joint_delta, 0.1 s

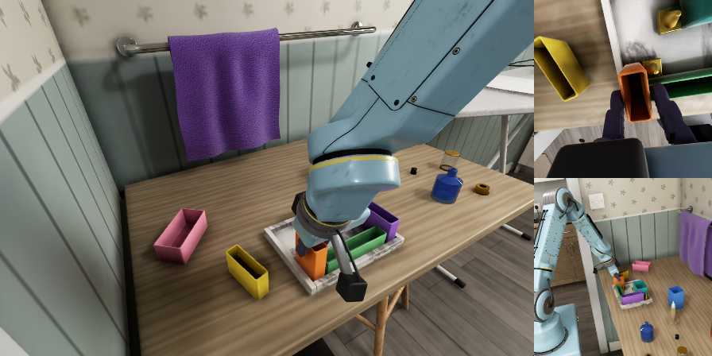R joints -57 36 -13 118 -32 17 70, 430 328 75, 34 1 -94, 0 -100 -1, 32. Torso joints 466. Base. Camera 193 512 385, 76 -39 -52, -48 -88 -4

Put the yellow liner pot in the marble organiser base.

R504492505498499511492508 B500500500
